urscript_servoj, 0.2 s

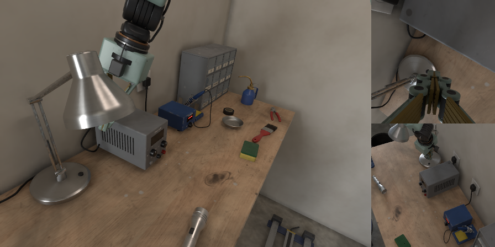R joints 23 29 111 30 38 -160, 739 -186 194, 21 24 -95, -89 -36 -29, 0. Torso joints 155. Camera 259 192 554, 41 -76 -50, -84 -53 11
servoj([0.3980, 0.5106, 1.9375, 0.5244, 0.6575, -2.7890])
rq_move(255)
set_torso([0.155])

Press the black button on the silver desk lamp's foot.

servoj([0.3642, 0.5708, 1.9328, 0.6116, 0.6600, -2.8345])
rq_move(254)
